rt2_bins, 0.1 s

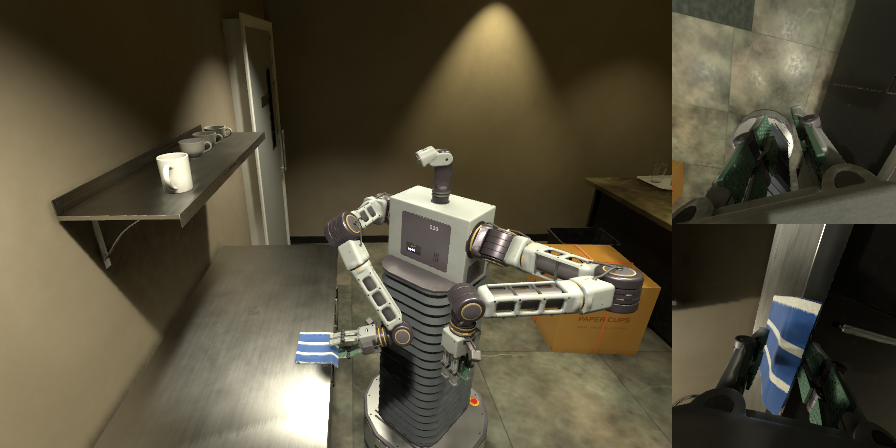R 514 -53 4, 67 -69 -26, -18 19 -96, 49. L 458 360 140, 0 -1 -100, 96 -27 0, 29. Camera 1216 727 944, -62 -67 -41, -73 68 -3

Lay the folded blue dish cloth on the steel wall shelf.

0 128 128 129 128 128 128 211 128 128 128 128 128 128 188
